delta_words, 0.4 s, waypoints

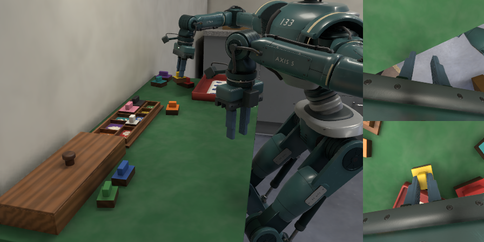R -5 389 1410, -16 98 -8, -42 1 91, 15. L 135 350 748, 0 100 1, 81 -1 59, 31. Base. Camera 490, 0 40 92, 100 0 0

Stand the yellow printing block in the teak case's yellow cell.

R left 64 up 1 near 118 ccw 27 tipleft 1 close 15 L right 0 B500500500
